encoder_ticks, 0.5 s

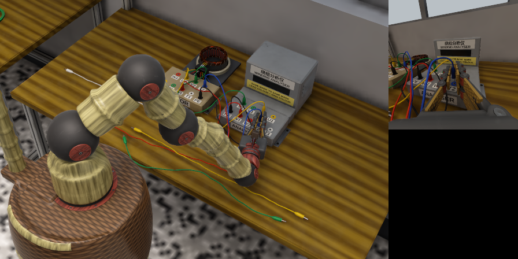R joints 32 57 88 6 126 71 24, 740 -193 95, 95 31 -2, 31 -95 -1, 10. Torso joints 398. Base. Camera -552 -735 1511, 57 37 -73, 55 -84 1
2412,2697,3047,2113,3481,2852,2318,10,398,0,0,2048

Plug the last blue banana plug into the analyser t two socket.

2412,2713,2986,2189,3489,2870,2291,0,397,0,0,2048
